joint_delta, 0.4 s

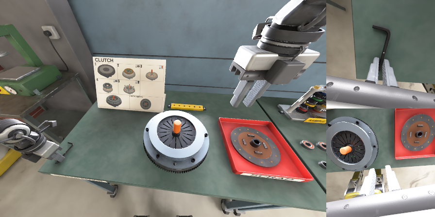R joints 129 55 -102 123 -61 95 64, 328 -199 313, 0 0 -100, 4 -100 0, 24. L joints 63 91 -94 110 -101 61 7, 300 449 12, 0 0 -100, -25 -97 0, 10. Torso joints 468. Base. Head 0 45. Camera 121 0 494, 71 0 -71, 0 -100 0

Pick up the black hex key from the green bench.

R498491502497501496505500 L506508509509505515499490 B500500500
